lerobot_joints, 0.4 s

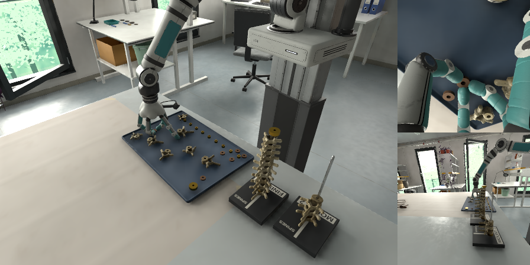R joints 11 64 82 0 33 -18, 646 -112 5, 1 0 -100, 99 12 1, 15, tips 0 -16 132, 111 -36 131, 9 12 132, -9 12 133, -110 -36 132. Torso joints 887. Base. Camera 974 721 626, -45 -68 -59, -83 56 -2
{"j1.pos": 10.8, "j2.pos": 64.2, "j3.pos": 81.9, "j4.pos": -0.2, "j5.pos": 33.3, "j6.pos": -17.8, "grip.pos": 9, "thumb_x.pos": 0.0, "thumb_y.pos": -15.5, "thumb_z.pos": 132.3, "index_x.pos": 110.6, "index_y.pos": -36.0, "index_z.pos": 131.3, "middle_x.pos": 9.1, "middle_y.pos": 12.1, "middle_z.pos": 132.4, "ring_x.pos": -9.0, "ring_y.pos": 12.4, "ring_z.pos": 132.6, "little_x.pos": -110.3, "little_y.pos": -35.8, "little_z.pos": 131.6, "t1.pos": 886.8, "forward.pos": 0.0, "left.pos": 0.0, "turn_left.pos": 0.0}

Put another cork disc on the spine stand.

{"j1.pos": 10.8, "j2.pos": 64.6, "j3.pos": 81.8, "j4.pos": -0.2, "j5.pos": 33.3, "j6.pos": -17.8, "grip.pos": 7, "thumb_x.pos": 0.0, "thumb_y.pos": -13.9, "thumb_z.pos": 130.7, "index_x.pos": 105.9, "index_y.pos": -34.4, "index_z.pos": 135.0, "middle_x.pos": 8.1, "middle_y.pos": 10.6, "middle_z.pos": 130.9, "ring_x.pos": -8.6, "ring_y.pos": 11.2, "ring_z.pos": 131.0, "little_x.pos": -106.0, "little_y.pos": -34.2, "little_z.pos": 135.1, "t1.pos": 886.5, "forward.pos": -0.1, "left.pos": 0.2, "turn_left.pos": 0.0}
